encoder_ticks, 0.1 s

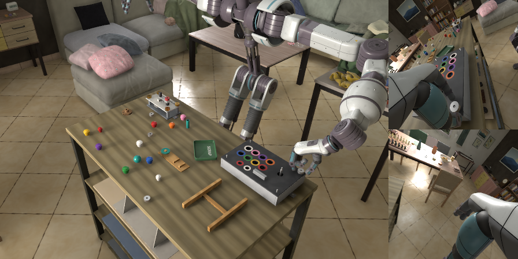R joints 114 98 -61 138 -97 99 -119, 419 -459 1312, -1 0 -100, 90 -44 -1, 119, tips 21 -14 152, 30 130 154, 6 130 155. L joints 115 96 -113 81 131 -72 -92, 460 725 976, 1 0 -100, -43 90 -1, 18, tips 22 -32 153, 23 -85 155, 9 -54 92. Torso joints 518. Base. Camera 1390 1165 1862, -52 -61 -60, -76 65 0
3344,3162,1355,3616,939,3170,699,119,21,-14,152,30,130,154,6,130,155,3355,3141,764,2965,3535,1234,1005,18,22,-32,153,23,-85,155,9,-54,92,518,0,0,2048

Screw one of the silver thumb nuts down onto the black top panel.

3350,3162,1362,3616,944,3174,698,119,21,-14,152,30,130,154,6,130,155,3364,3176,773,3007,3510,1302,1113,17,22,-31,153,23,-85,155,9,-54,92,516,0,0,2048
